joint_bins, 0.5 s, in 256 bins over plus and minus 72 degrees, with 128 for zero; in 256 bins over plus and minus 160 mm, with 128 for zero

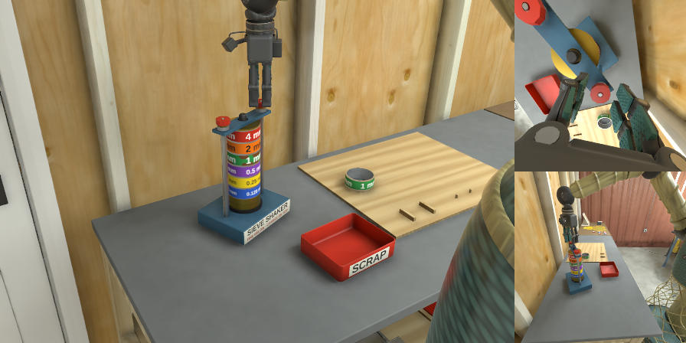R joints 134 -4 11 68 -6 -66 132, 909 -85 313, 0 0 -100, 87 -49 0, 46. Torso joints 638. Camera -89 432 718, 78 -40 -48, -46 -89 0

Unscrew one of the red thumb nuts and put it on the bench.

127 128 128 129 128 129 128 105 128
